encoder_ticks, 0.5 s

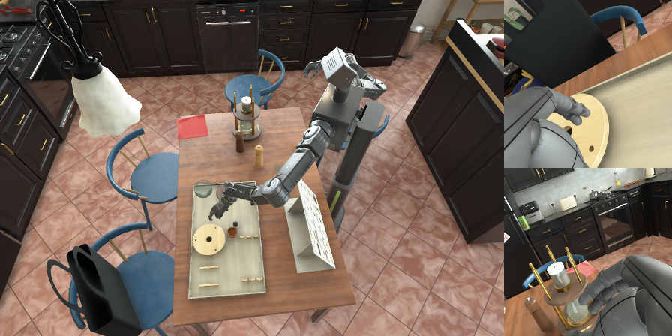R joints -49 43 66 130 120 -67 21, 301 -341 394, 8 86 -50, 100 -9 0, 27, tips 13 20 105, 18 59 106, 3 59 106, -11 60 102, -23 61 92. L joints 44 81 -84 93 31 -51 106, 408 553 92, 0 0 -100, -52 -85 0, 81, tips 13 9 104, 20 -87 105, 5 -87 105, -8 -34 55, -18 -33 50. Torso joints 812. Base. Camera -83 1112 1516, 27 -52 -81, -89 -46 0
1492,2534,2805,3523,3411,1287,2291,27,13,20,105,18,59,106,3,59,106,-11,60,102,-23,61,92,2544,2969,1089,3105,2395,1473,3256,81,13,9,104,20,-87,105,5,-87,105,-8,-34,55,-18,-33,50,812,0,0,2048

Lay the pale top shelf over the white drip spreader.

1492,2534,2804,3523,3411,1287,2291,27,13,20,105,18,59,106,3,59,106,-11,59,102,-23,61,92,2503,2919,1091,2900,2469,1537,3279,81,13,8,104,20,-87,105,5,-87,106,-8,-34,55,-18,-33,49,812,0,0,2048
